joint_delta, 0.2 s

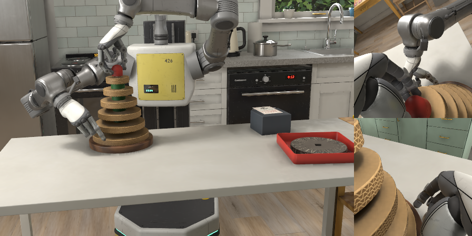R joints 47 53 -26 107 90 -71 31, 633 -161 840, -32 47 -82, 85 53 -3, 53, tips 11 3 133, 16 97 135, 7 47 80, -11 43 71. L joints 117 37 -74 95 109 -72 27, 565 -100 1053, -10 20 -97, -51 83 22, 31, tips 14 -25 134, 26 -72 135, 7 -73 135, -11 -46 60. Torso joints 514. Base. Camera 1947 224 1240, -96 -8 -25, -8 100 -2

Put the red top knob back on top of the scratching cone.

R490499502503495510493497t500503500m500500500r500500500 L450469578427578441173485t498484496i499508498m500505498r500500500 B500500500
